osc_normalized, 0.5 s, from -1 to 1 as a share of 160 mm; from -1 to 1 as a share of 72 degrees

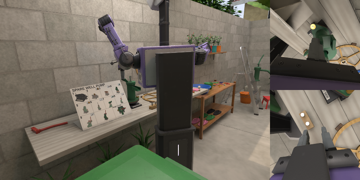R 381 -57 959, -10 49 -87, 98 21 0, 36. L 430 245 1075, -1 0 -100, 93 -36 -1, 0. Base. Camera -929 364 1282, 96 -16 -23, -17 -98 -5

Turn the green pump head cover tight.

[0.000, 0.000, 0.000, 0.000, 0.000, 0.000, 0.22, 0.390, -0.153, -0.002, 0.000, 0.000, 0.000, 1.00, 0.000, 0.000, 0.000]
